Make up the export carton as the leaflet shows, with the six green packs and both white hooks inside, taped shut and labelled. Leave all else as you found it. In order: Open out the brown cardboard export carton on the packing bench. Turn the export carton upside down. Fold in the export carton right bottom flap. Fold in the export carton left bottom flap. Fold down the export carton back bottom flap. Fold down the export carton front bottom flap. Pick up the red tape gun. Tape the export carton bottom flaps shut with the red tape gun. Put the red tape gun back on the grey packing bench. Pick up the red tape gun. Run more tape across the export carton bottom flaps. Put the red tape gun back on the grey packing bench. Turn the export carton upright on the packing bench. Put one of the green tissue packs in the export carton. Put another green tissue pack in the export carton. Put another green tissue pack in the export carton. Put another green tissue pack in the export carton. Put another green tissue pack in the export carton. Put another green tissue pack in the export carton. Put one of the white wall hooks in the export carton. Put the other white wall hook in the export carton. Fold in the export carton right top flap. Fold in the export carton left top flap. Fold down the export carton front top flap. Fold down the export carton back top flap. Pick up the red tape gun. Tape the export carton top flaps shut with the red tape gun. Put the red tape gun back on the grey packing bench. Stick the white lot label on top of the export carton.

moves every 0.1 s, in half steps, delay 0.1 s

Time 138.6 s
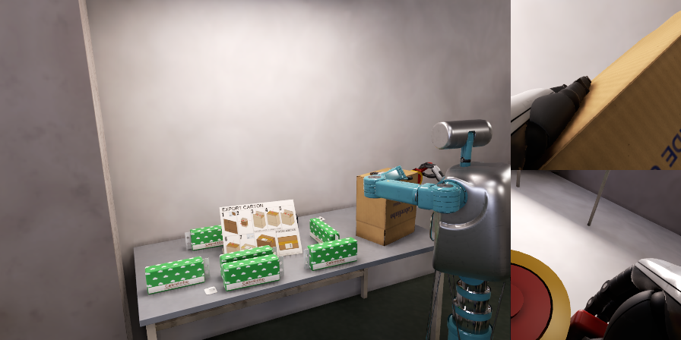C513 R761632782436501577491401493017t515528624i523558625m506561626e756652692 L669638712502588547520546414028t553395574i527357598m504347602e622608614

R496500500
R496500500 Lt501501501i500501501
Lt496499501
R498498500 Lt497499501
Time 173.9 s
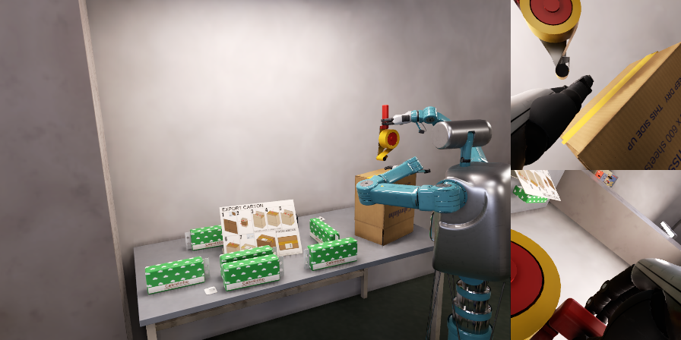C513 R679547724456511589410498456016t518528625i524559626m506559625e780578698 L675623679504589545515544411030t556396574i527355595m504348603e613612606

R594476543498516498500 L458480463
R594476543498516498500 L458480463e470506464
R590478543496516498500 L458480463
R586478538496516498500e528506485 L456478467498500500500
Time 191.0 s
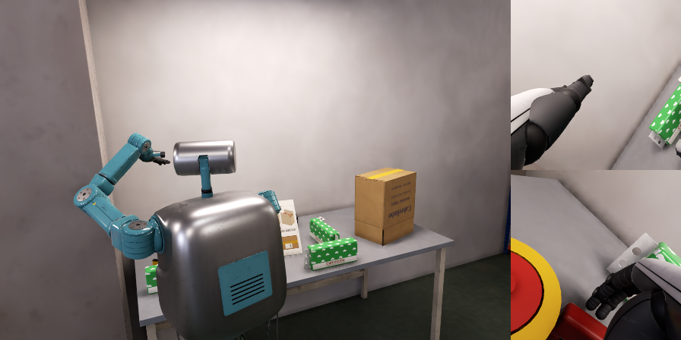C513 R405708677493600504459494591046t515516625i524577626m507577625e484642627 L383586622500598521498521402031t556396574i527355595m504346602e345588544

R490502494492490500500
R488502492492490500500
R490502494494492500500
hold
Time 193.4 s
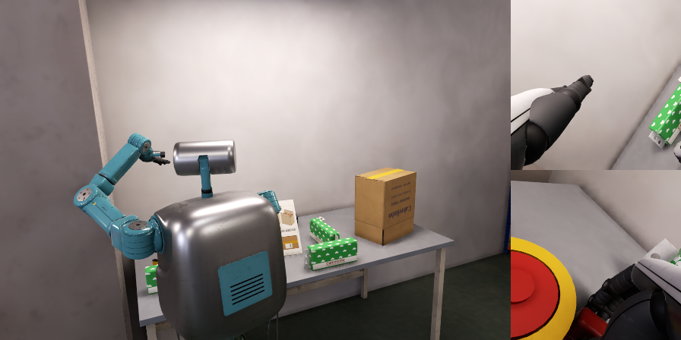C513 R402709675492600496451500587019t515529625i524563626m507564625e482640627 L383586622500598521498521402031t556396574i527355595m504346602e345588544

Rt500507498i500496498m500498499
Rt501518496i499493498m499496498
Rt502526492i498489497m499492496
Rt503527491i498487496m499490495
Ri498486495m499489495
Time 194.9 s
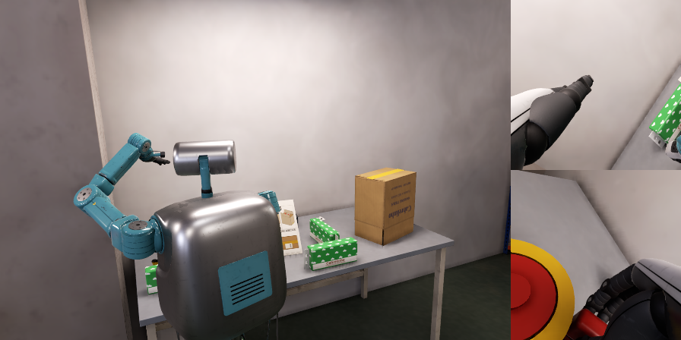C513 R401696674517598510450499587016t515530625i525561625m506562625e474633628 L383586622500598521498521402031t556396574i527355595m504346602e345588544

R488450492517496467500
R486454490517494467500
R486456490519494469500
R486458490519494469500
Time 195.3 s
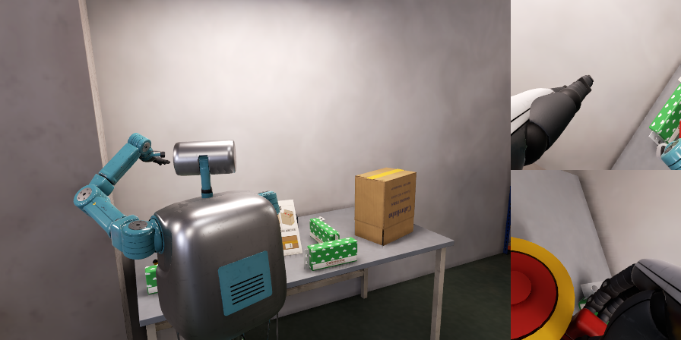C513 R399685673538589524448500585016t516530625i525561625m506561625e463627625 L383586622500598521498521402031t556396574i527355595m504346602e345588544

R486464490519492469500
R484466489519492469500e453480474
R484470489519490471500
R484468489519490471500t501527490m500492496
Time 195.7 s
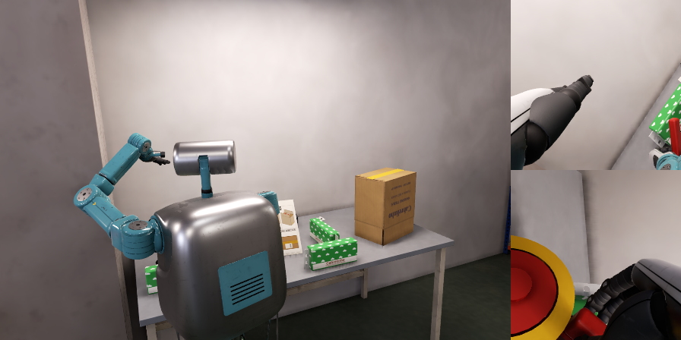C513 R396677671555574539443499582016t517530625i525561625m506561624e454623620 L383586623500598521498521402031t556396574i527355595m504346602e345588544

R486464488519488471500e475502477
R486454488519484473500e488504488
R488448488519480477500e502504502
R488438488519480479500e510496508
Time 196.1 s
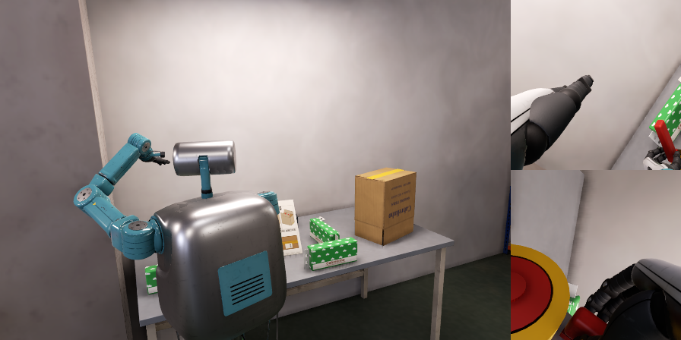C513 R393668670564555554435500576016t517530625i525561626m506561624e449623616 L383586622500598521498521402031t556396574i527355595m504346602e345588544

R490430490519480479500
R490424490517480481500
R492414492516482485500t499527490i497486495m500492498
R494404494514486488500
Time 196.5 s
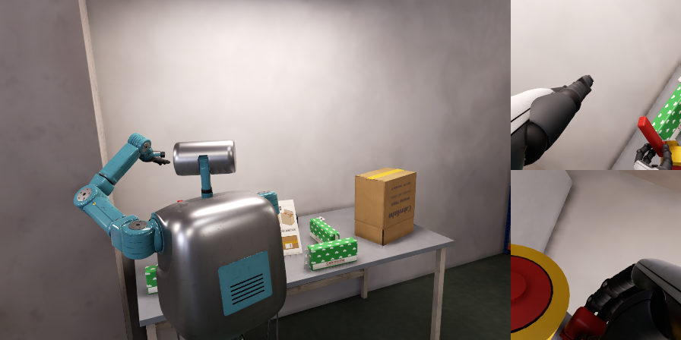C513 R391653668560536571424500565016t517530625i525561626m506561624e451620618 L383586623500598521498521402031t556396574i527355595m504346602e345588544

R494398494512488490500
R496396494512490492500e512442514
R496394494512490492500e510440510
R500394494510490492500e516442509
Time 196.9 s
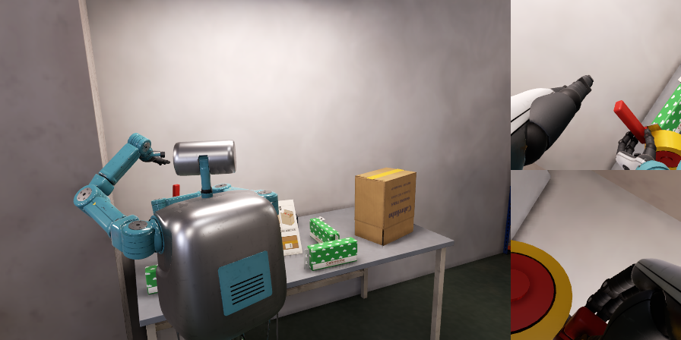C513 R389632667555525580418500557016t516530625i524562626m507561625e454609622 L383586623500598521498521402031t556396574i527355595m504346602e345588544

R514400496508488494500e531446517
R532408499508486496500e549450526
R554420502504486496500e571454534
R572428504502484498500e589462537
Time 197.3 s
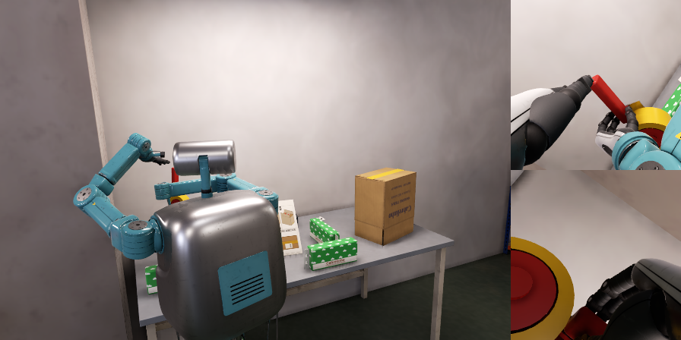C513 R392610667548516586413500549016t516530625i524562626m507561625e460597626 L383586622500598521498521402031t556396574i527355595m504346602e345588544

R584430503500484500500e607462534
R588430503500484500500
R588430503500484500500
R588432505500484500500
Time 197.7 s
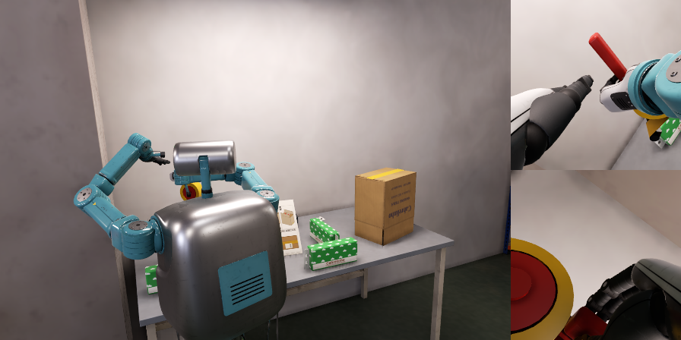C513 R408595668537515592407500537016t516530625i524562626m507561625e482589633 L383586623500598521498521402031t556396574i527355595m504346602e345588544

R588434505500484500500
R586432505500484500500
R586432505500484498500
R586432505500484498500e605488476
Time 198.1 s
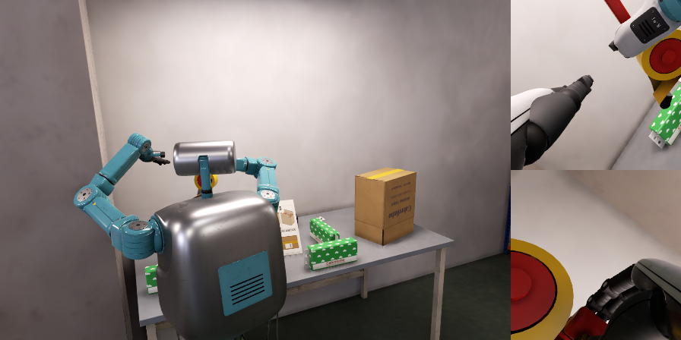C513 R427581669525515596403500525016t516530625i524562626m507561625e506586634 L383586623500598521498521402031t556396574i527355595m504346602e345588544

R588432505500482500500
R588430505500482500500
R588432505500484500500t498526490m499491496
R586432505500484500500
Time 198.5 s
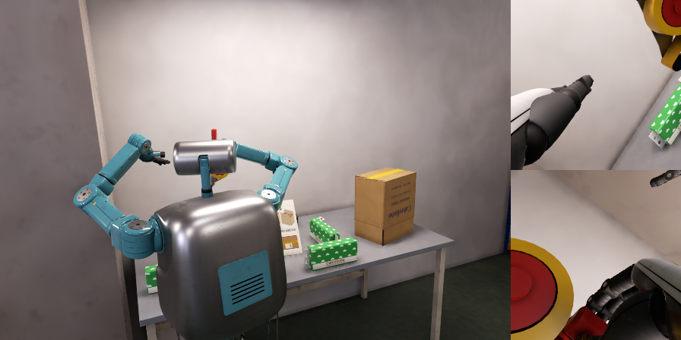C513 R445566670512515598401500512016t516530625i524562626m507561625e528586628 L383586622500598521498521402031t556396574i527355595m504346602e345588544

R586432505500484500500
R586432505500482500500
R582434505500484498500
R576440503500486498500
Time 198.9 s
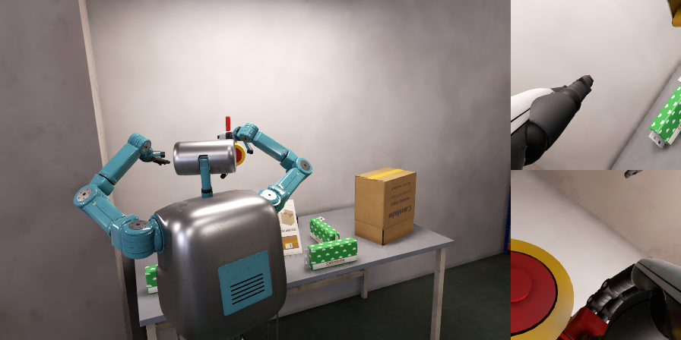C513 R463552672499515599400500499016t516530625i524562626m507562625e542588621 L383586622500598521498521402031t556396574i527355595m504346602e345588544

R556454502500488500500
R536470503
R516484501502498500500
R504494500
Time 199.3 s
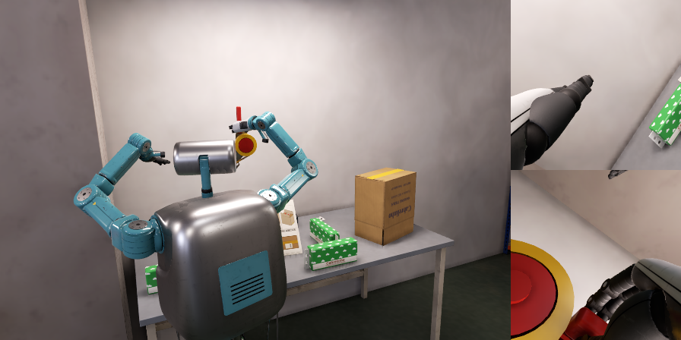C513 R476542673490515598400500490016t515531625i524562626m507562625e545588618 L383586622500598521498521402031t556396574i527355595m504346602e345588544

R500498500500500498500
hold
hold
hold
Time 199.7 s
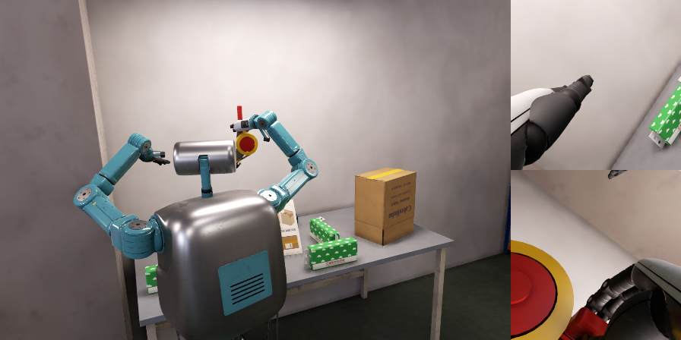C513 R476541673490515598401500490016t515531625i524562626m507562625e545588618 L383586623500598521498521402031t556396574i527355595m504346602e345588544

hold
hold
R498498498
hold
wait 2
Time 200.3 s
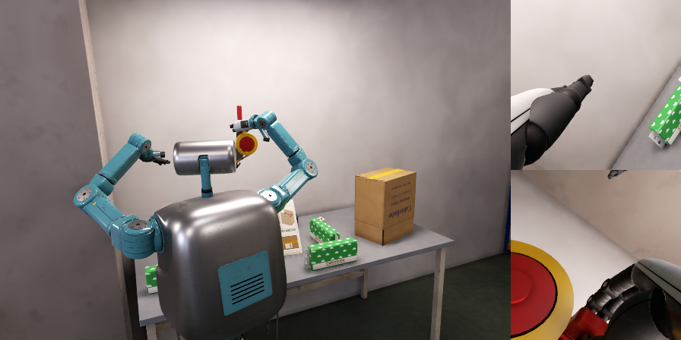C513 R476541673490515598401500490016t515531625i524562626m507562625e545588618 L383586623500598521498521402031t556396574i527355595m504346602e345588544

B499498500
B497493501
B495486501
B492478501
B489471502
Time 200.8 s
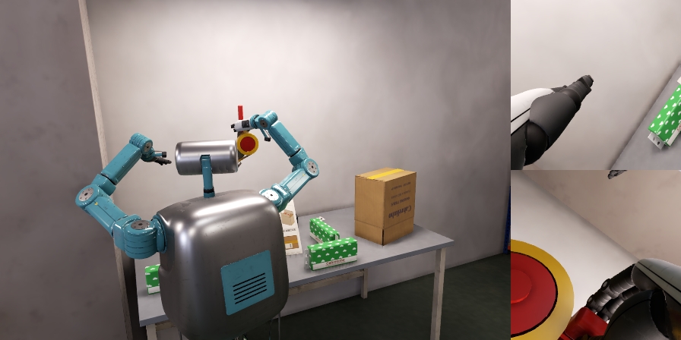C513 R478541673490515598401500490016t515531625i524562626m507562625e548588619 L386586623500598521498521402031t556396574i527355595m504346602e348588545

B487464503
B485459503
B483453504
B481448504
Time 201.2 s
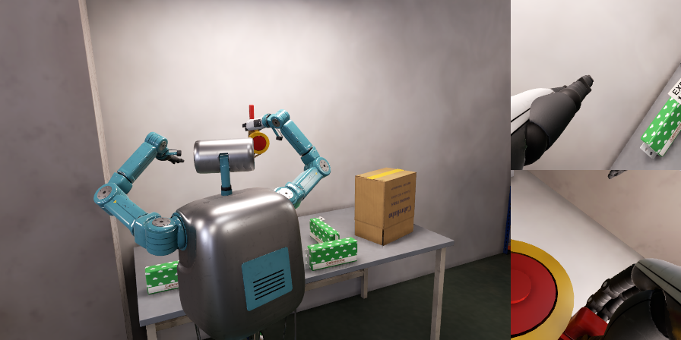C513 R493541678489515598401500489016t515531625i524562626m507562625e563588624 L401586626500598521499521402031t556396574i527355595m504346602e364588548

B479444504
B478441505
B477438505
B477437505
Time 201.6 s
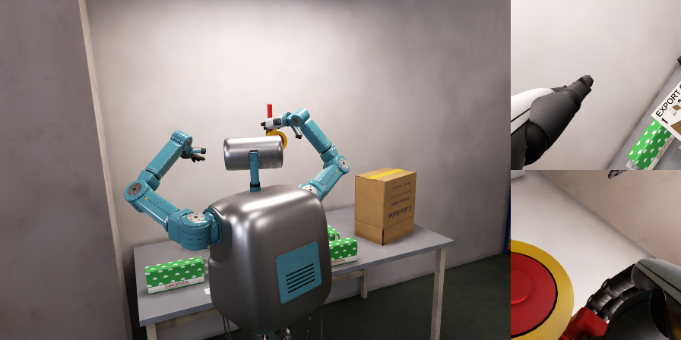C513 R517541684488515598401500488016t515531625i524562626m507562625e587588632 L425586632500598521500521402031t556396574i527355595m504346602e389588553

B477436505
B476435505
B476436505
B477438505
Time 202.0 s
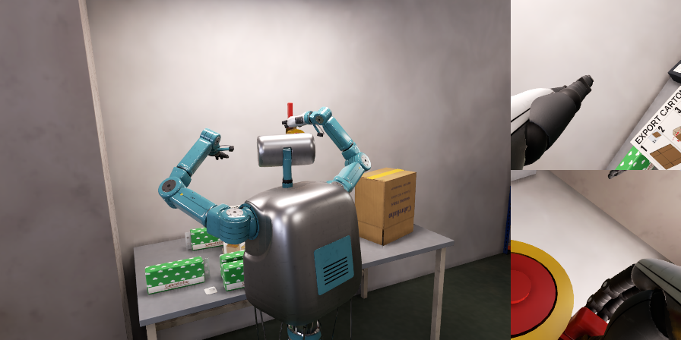C513 R544541693486515598401500486016t515531625i524562626m507562625e615588641 L453586639500598521502521402031t556396574i527355595m504346602e418588559

B478440504
B479443504
B481448504
B483453504
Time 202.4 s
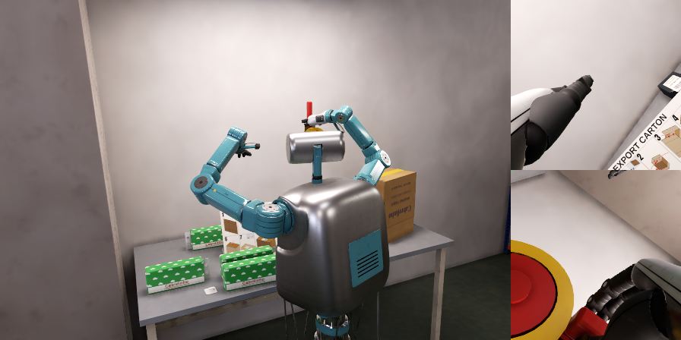C513 R570541701485515598401500485016t515531625i524562626m507562625e642588650 L480586646499598521503521402031t556396574i527355595m504346602e446588565

B484458503
B486463503
Rt500525490m499490495 B489470502
B492477502
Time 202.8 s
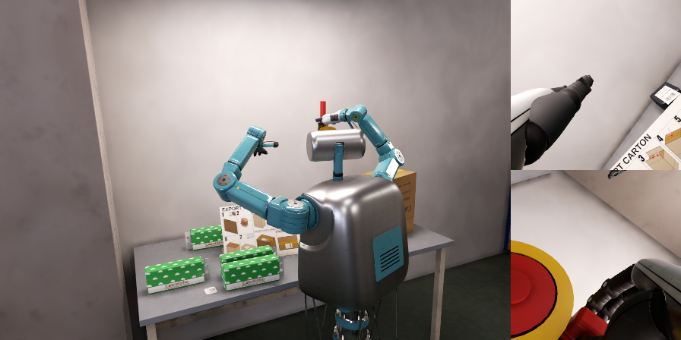C513 R588541707484515598401500484016t515531625i524562626m507562625e660588657 L498586651499598521504521402031t556396574i527355595m504346602e465588570

B494484501
B497491501
B498496500
B497494501
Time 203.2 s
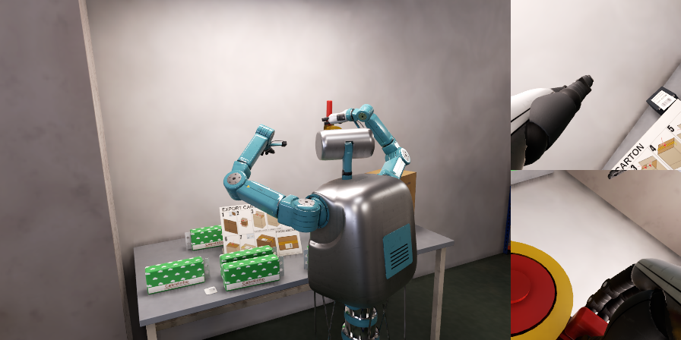C513 R595541710483515597401500483016t515530624i524562626m506562625e667588660 L506586653499598521505521402031t556396574i527355595m504346602e473588572

B495488501
B491480502
B488472502
B485465503
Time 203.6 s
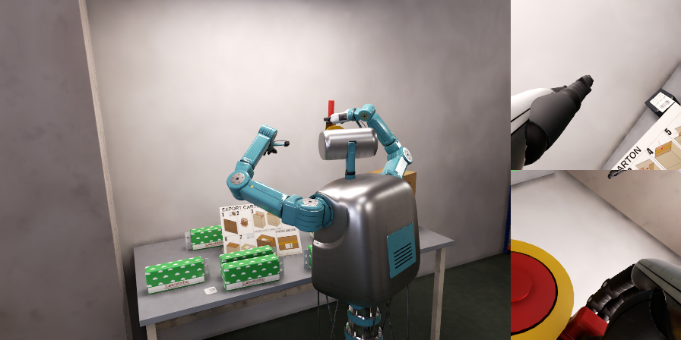C513 R599541711483515597401500483016t515531624i524562626m506562625e672588661 L510586654499598521505521402031t556396574i527355595m504346602e478588573

B483460504
B480455504
B478450505
B477446505
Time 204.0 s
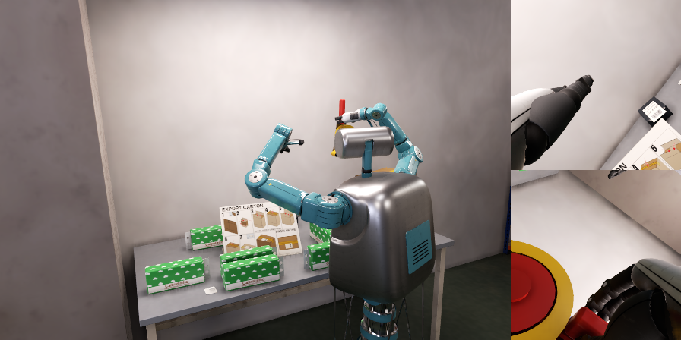C513 R616541716482515597402500482016t515531624i524562626m506562625e690588667 L527586658499598521506521402031t556396574i527355595m504346602e496588577

B476443505
B474440505
B473438506
B473437506
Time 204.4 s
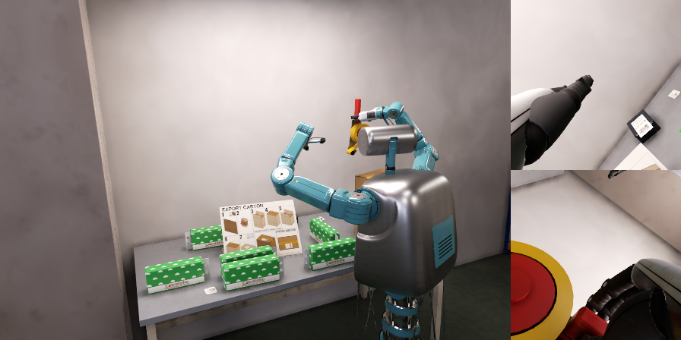C513 R640541723481515597402500480016t515531624i524562626m506562625e714588676 L552586664498598521508521403031t556396574i527355595m504346602e522588582

B473436506
B473437506
B473438506
B474440505
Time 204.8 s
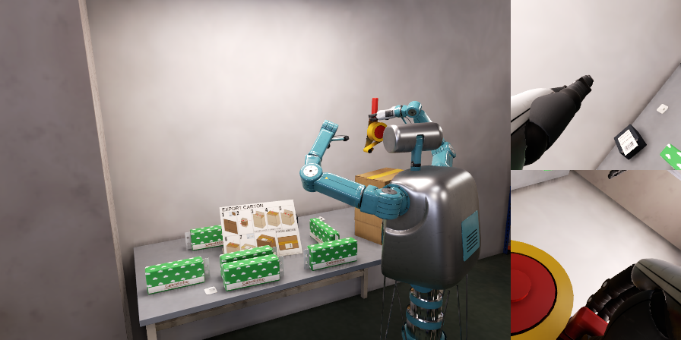C513 R667541732479515597402500479016t515530624i524562626m506562625e742588686 L581586671498598521509521403031t556396574i527355595m504346602e552588589

B475443505
B477447505
B479452505
B481457504
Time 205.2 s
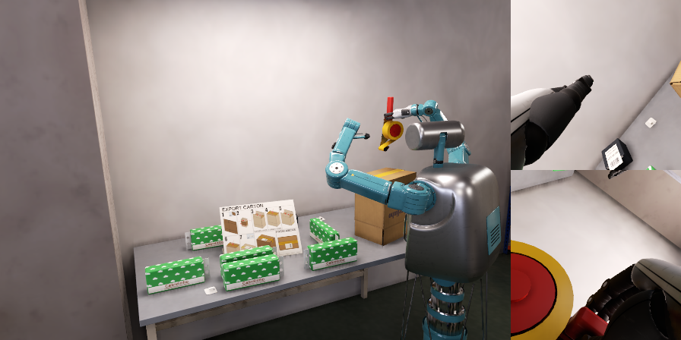C513 R691541741477515596403500477016t515530624i524562626m506562625e767588696 L606586678497598521511521403031t556396574i527355595m504346602e578588596

B483462503
B486468503
B489474503
B492481502
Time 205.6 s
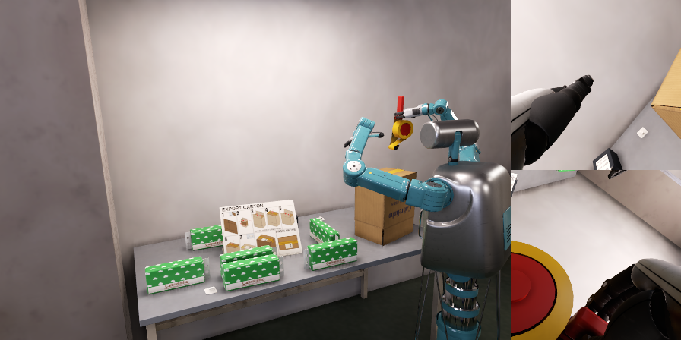C513 R708541746476515596403500476016t515530624i524562626m506562625e784588702 L623586683497598521512521403031t556396574i527355595m504346602e596588600

B495488501
B498495500
hold
hold
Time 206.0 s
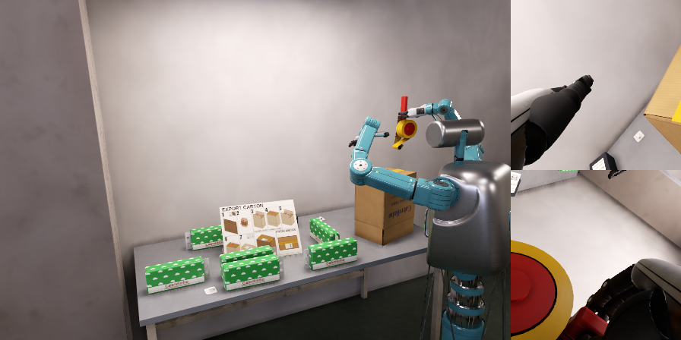C513 R713541749476515596403500475016t515530624i524562626m506562625e789588705 L629586685497598521512521403031t556396574i527355595m504346602e602588602

B498502499
B493511495
B488520491
B488521491
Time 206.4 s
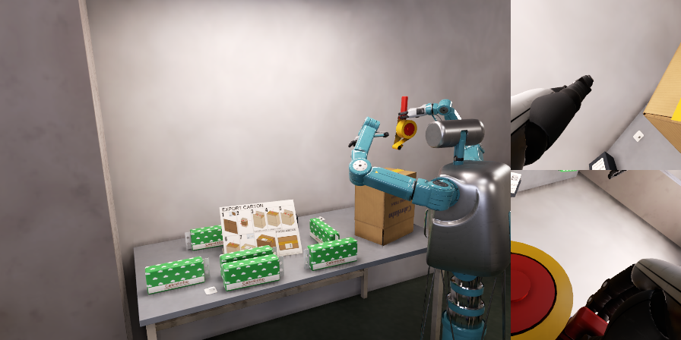C513 R713542747476515596403500476016t515530624i524562626m506562625e789588702 L629586684497598520512521403031t556396574i527355595m504346602e602588600

B493512495
Rt499525491i497485494m500491496
hold
hold
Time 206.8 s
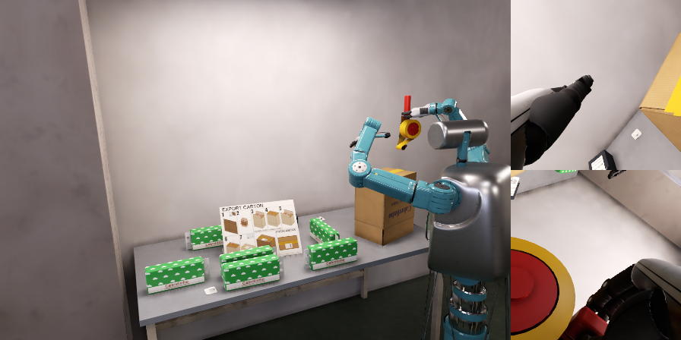C513 R713541739478515596402500478016t515531624i524562626m507562625e789588694 L628586678498598521510521403031t556396574i527355595m504346602e600588596

hold
hold
hold
hold
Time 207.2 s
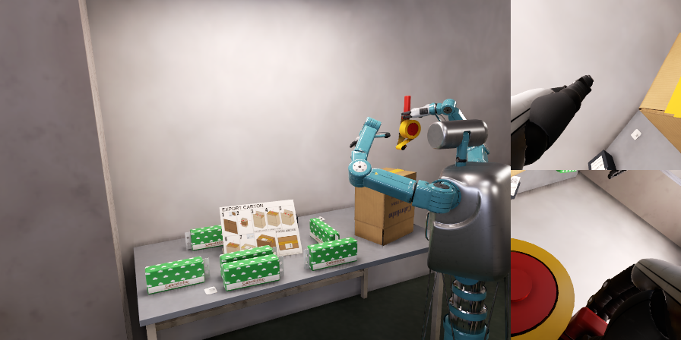C513 R714541740478515596403500478016t515530624i523562625m507561625e789588695 L628586678498598521510521403031t556396574i527355595m504346602e600588596

hold
hold
R487500493500498498500 L512506501502500500500
R471504487502494498500 L528512507504500498500
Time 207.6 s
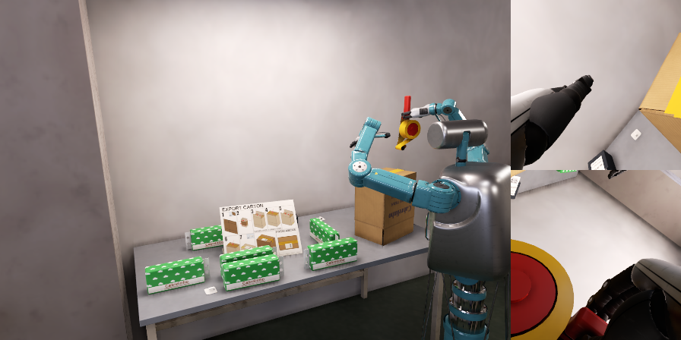C513 R714541740478515596403500478016t515530624i523562625m507561625e789588695 L628586679498598521510521403031t556396574i527355595m504346602e600588596

R450506477504490496500 L545522512506500497500
R433508468505486494500 L563528516508498497500
R421510463505484494500 L575534517510498497500
R417510460507484495500 L579536519510498497500
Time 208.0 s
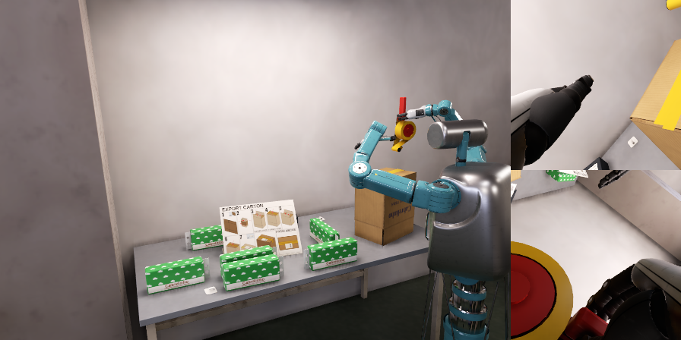C513 R704543735472513595404503471016t515530624i523561625m507562625e785586696 L637590681499597525511525404031t556396574i527355595m504346602e601591599

R413510460507482493500 L579538519512500497500
R413510460507482493500e457484514 L581538519512500497500
R413512460505482494500e457480510 L581538519511498495500
R415510460505482494500 L581538519511498495500
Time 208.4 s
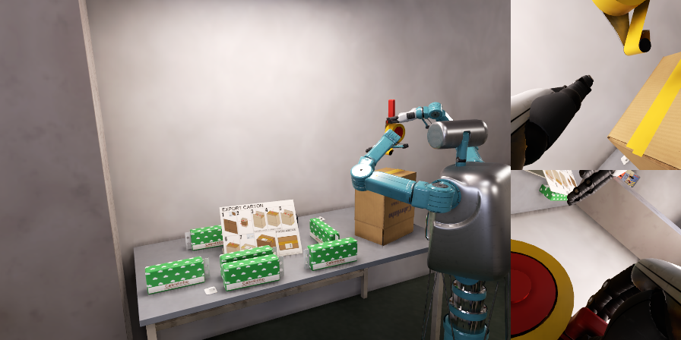C513 R685545727461511591409509460016t515530624i523562625m507562625e776583700 L654598686501594533513533406031t556396574i527355595m504346602e606595606

R415510462507482493500 L581536519512500497500
R417512462507482493500 L577538519512500497500
R425516463509486491500 L569542516510500497500e534510525
R439520466511488487500 L559548515508500497500e525494516
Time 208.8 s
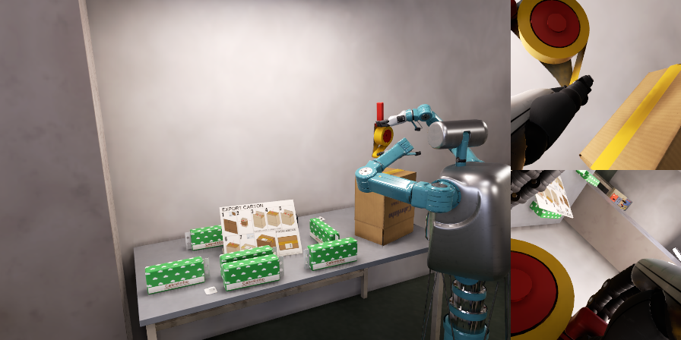C513 R666548718449510586416515448016t515530624i523561625m507562625e765580702 L671606691503591541515540410031t556396574i527355595m504346601e615600614

R457530470514492479500 L541554514e513482507
R472538475518496474500 L525560512e506486503
R482542478521498470500 L513564511e504502502
R486544481521500470500 L509566511
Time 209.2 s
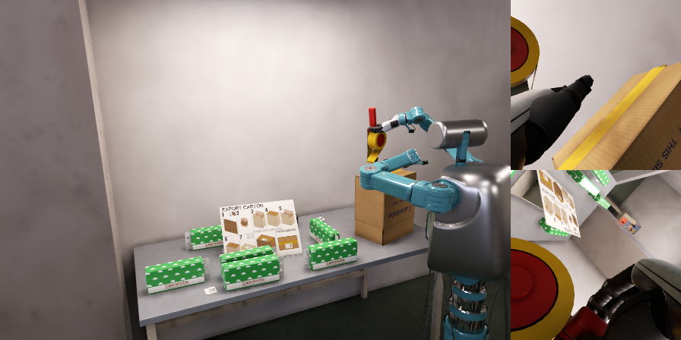C513 R655554712446508583422532446016t516531624i523562625m507562624e757577702 L681618694504590544515543411031t556396574i527355595m504346602e619598616

R489538483518500474500 L507566509
R491530487514500477500 L507564507
R495518491509500485500 L508558503
R498508496 L506550501
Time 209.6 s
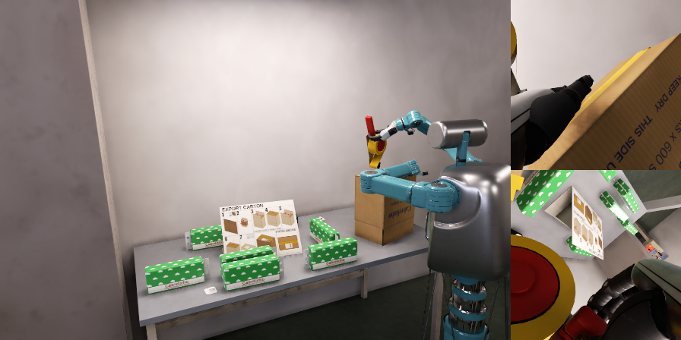C513 R653563708447507584430553452016t517531624i523563625m507561624e752575702 L683632696504590544515543411031t556396574i527355595m504346602e620605618

R500502498502500496500 L504536500
L502524500
Rt496524491m499492497 L500516498i500501502m500503504
Li500502502
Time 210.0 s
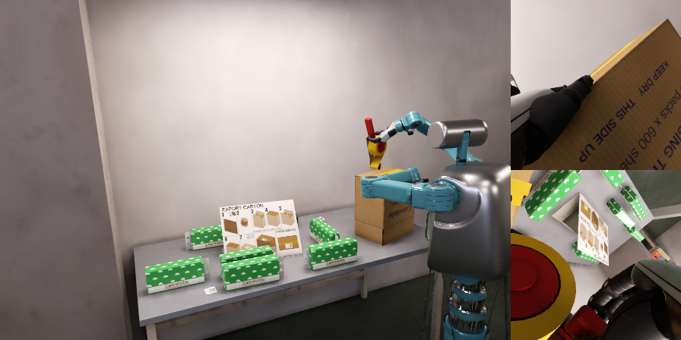C513 R653564708447507585432556453016t517531624i523563626m507561624e752575701 L684639697504589546515545412033t556396574i527354594m504343597e621610618

L500508500496500500500
Lm500505507
Li499504505m500506508
Rt495524491 Li499505506m500507508e502524500
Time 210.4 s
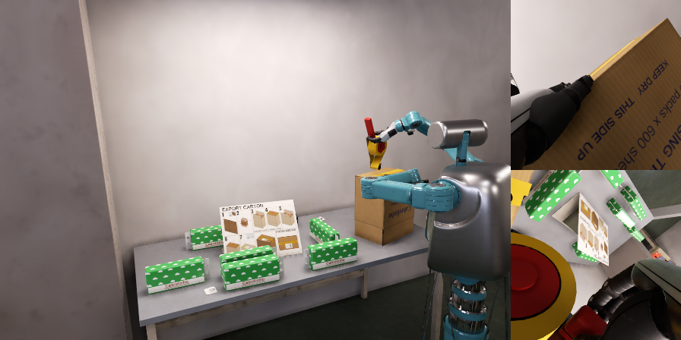C513 R653564708447507585432556453016t517531624i523563626m506561625e752575701 L684640697504588546515545412034t556396574i527353593m504342596e621610618

Li499506506m500507509e506556497
Li499506507m500507508e512574495
Li499505506m500508509e519576494
Le525574492
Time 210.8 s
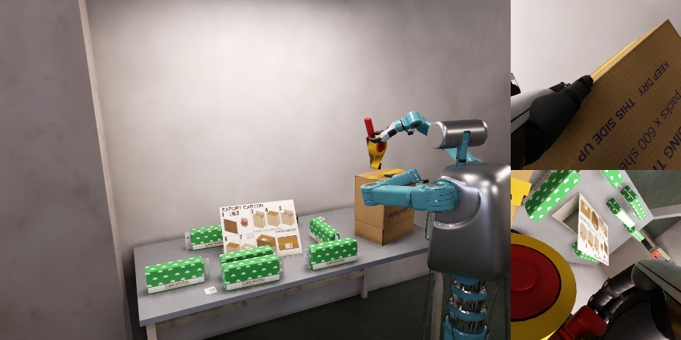C513 R653564708447507585432556453016t517531624i523563625m506561625e752575702 L684640697504588547515546412032t556396574i527355594m504343598e622620617

Li499506507m500509509e531572491
Rt494524491 Lm500510510e533564491
R500500500 Li499506507m500511511
L498512500m500510510
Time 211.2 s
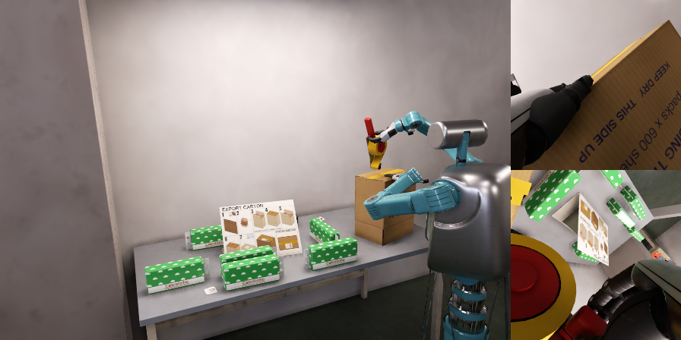C513 R653564708447507585432556453016t517531624i523563626m506561625e752575702 L684639697504588547515546413031t556396574i527356596m504345599e627634615

Li499506506
Lm500510510
Lm500510510
R500500500 Lm500510510
R500506500
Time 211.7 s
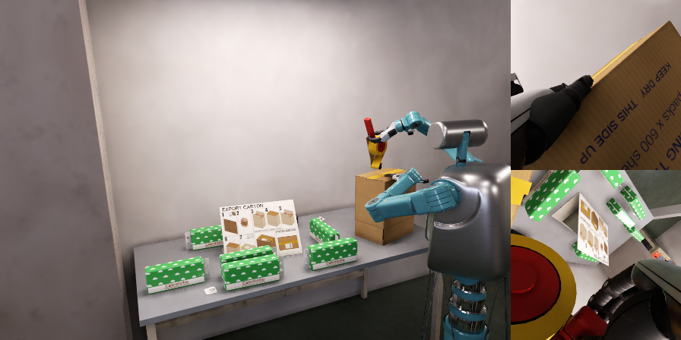C513 R653564708447507585432556453016t516531624i523563625m506561625e752575702 L684639697504588548515547413030t556396574i527357597m504346600e628636615

R498516502 Lm500510511
R498528502 Li499506506
R498534500
R498538500500498502500e514514505
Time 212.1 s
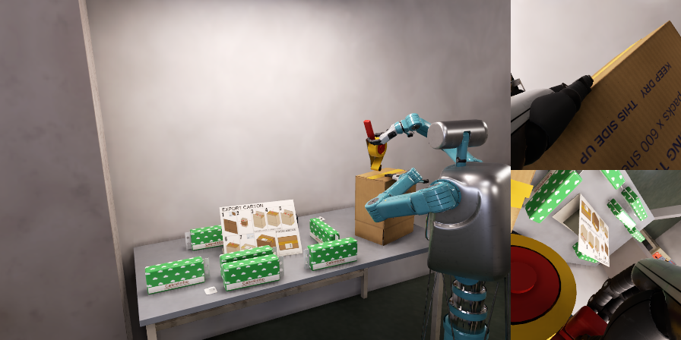C513 R652568707447507585432556453016t516531624i523563625m506561625e752577702 L684639697504588548515547413030t556396574i527357597m505346601e628636615

R498538500495498506500t494524491i498484495 Lm500511511
R498530500493498511500 Li498506506
R498522500491500515500
R498514500491500513500 Li498505505
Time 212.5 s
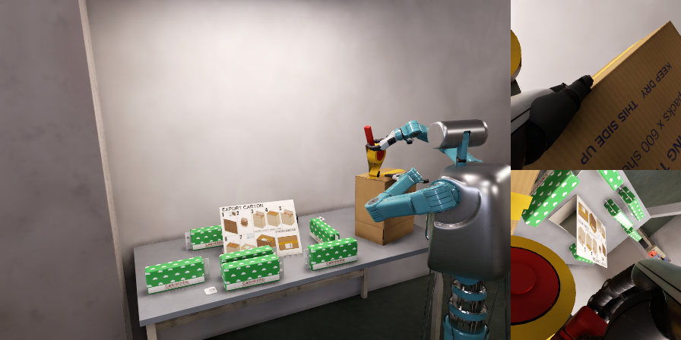C513 R652576707446507584430551450016t516531624i523563626m506562625e755581704 L684639697504588548515547413029t556396574i527357597m505346601e628635615

R498510500493500507500
R498504500496500504500m500489495 Li498504505m499511511
hold
Li498505506m499511512
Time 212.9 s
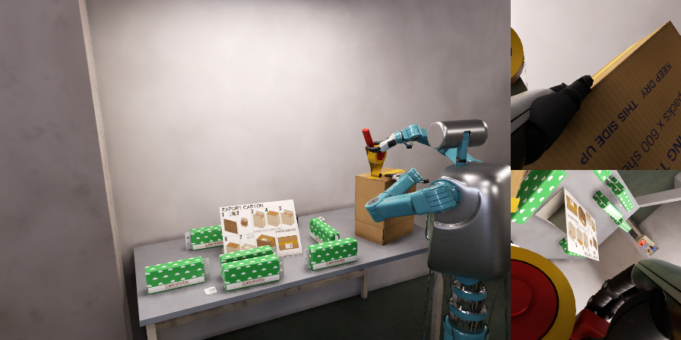C513 R651578707446508583426543448016t511531624i523561626m507563625e756584705 L684639697503588548515547413030t556396574i527357597m505346601e628635615

Rt500524491i498486495 Li498505505
R500500502
Rt501524491 Lm500512512
R498502502 Li499504504
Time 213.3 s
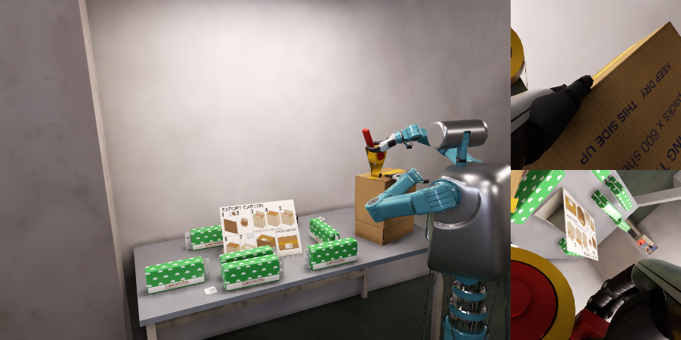C513 R651578707445508583426542448016t511531624i524561626m508563625e756584705 L684639697503588548515547413030t556396574i526357598m504346602e628635615

R494502499500500502500
R488504497498500504500t502524491
R485504493498500504500 Li499503504m500512511
R481504490498500504500
